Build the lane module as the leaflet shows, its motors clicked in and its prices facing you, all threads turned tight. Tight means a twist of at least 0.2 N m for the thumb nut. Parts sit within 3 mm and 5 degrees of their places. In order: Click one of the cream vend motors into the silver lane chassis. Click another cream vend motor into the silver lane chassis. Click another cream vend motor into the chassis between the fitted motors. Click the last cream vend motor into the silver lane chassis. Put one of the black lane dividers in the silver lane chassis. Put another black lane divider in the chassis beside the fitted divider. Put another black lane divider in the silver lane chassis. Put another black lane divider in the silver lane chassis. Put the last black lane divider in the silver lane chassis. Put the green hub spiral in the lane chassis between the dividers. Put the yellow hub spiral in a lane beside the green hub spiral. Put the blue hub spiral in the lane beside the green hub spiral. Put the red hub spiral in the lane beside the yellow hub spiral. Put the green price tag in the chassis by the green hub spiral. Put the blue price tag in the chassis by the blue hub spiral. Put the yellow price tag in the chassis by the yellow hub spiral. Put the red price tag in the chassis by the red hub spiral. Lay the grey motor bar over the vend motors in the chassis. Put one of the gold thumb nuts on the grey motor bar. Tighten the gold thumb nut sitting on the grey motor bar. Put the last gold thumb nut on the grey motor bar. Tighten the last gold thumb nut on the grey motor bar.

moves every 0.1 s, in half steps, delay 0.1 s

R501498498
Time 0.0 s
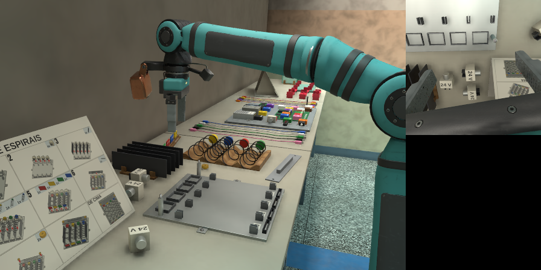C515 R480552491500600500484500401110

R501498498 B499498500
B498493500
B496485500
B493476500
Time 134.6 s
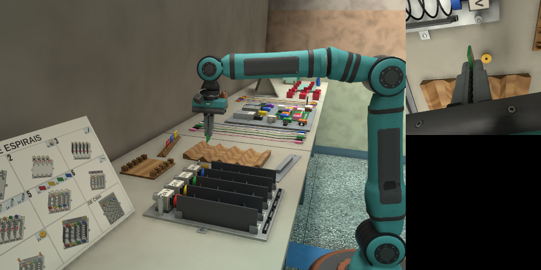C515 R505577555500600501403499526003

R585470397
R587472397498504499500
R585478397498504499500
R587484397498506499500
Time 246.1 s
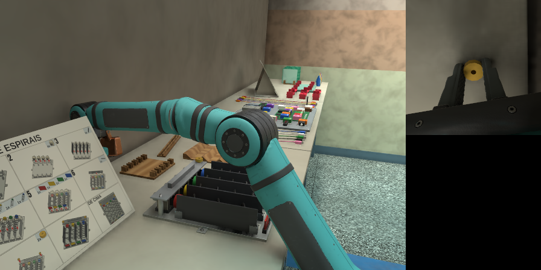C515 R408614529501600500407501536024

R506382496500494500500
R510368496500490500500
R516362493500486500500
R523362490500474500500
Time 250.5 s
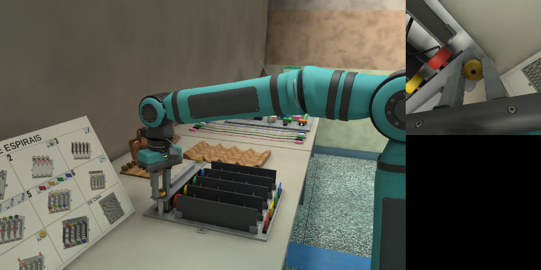C515 R470598478500600500418500442024

R501498498500626500500
R501498498500626500500
R501498498500626500500
R501498498500628500500
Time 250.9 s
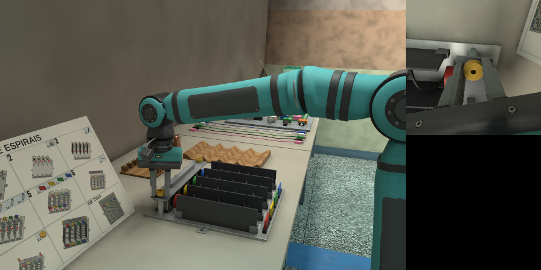C515 R469598478500600500401500515024

R501498498500628500500
R501498498500628500500
R501498498500628500500
R501498498500628500500
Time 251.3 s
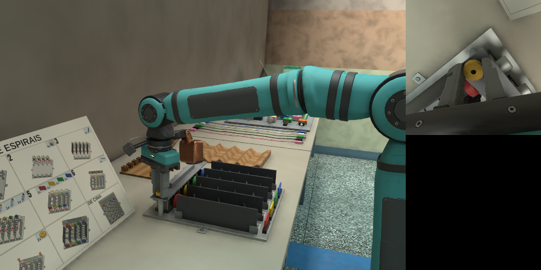C515 R469598478500600500439500580024

R501498498500628500500
R501498498500620500500
R501498498500584500500
R501498498500544500500
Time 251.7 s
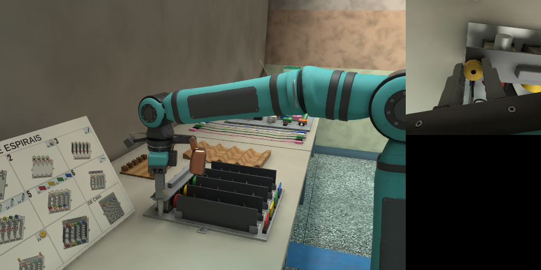C515 R469598479500600500511500599024

hold
hold
hold
R501498498500498500510
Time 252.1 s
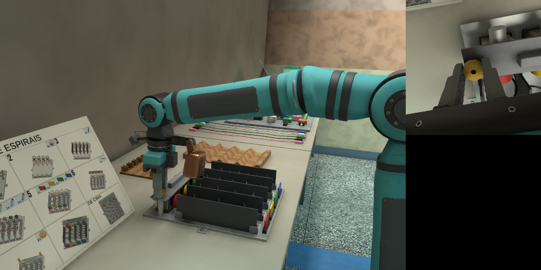C515 R469598479500600500531500595024

hold
hold
hold
R503496499500492500500
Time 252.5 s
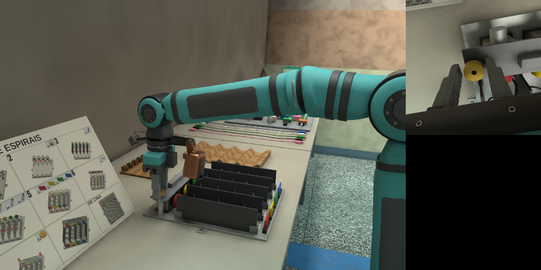C515 R469598478500600500530500595034

R503496499500454500500
R503496499500410500500
R503498499500376500500
R502498496500364500500
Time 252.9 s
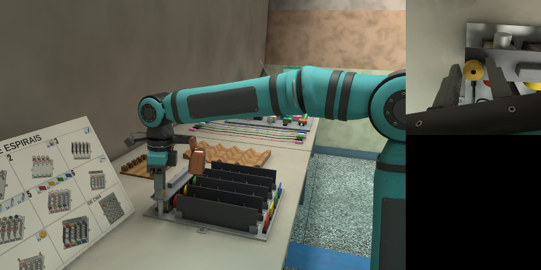C515 R469598479500600500498500600034

R502498496500362500500
R502498496500360500500
R503498499502362501500
R503496499502362501500
